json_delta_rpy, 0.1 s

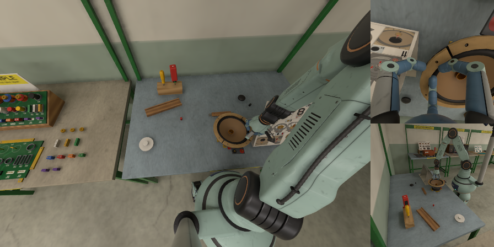R 289 -194 107, 1 0 -100, 34 94 0, 26, tips 0 -22 132, 17 11 130, -17 11 130. Base. Camera 34 203 751, 48 -5 -87, -10 -99 0

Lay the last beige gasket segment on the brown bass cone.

{"arm": {"grip": 0.20, "thumb": {"thumb_x": 0.0, "thumb_y": -3.5, "thumb_z": 0.5}, "index": {"index_x": 3.0, "index_y": 1.5, "index_z": 1.0}, "middle": {"middle_x": -3.0, "middle_y": 2.0, "middle_z": 1.0}}}
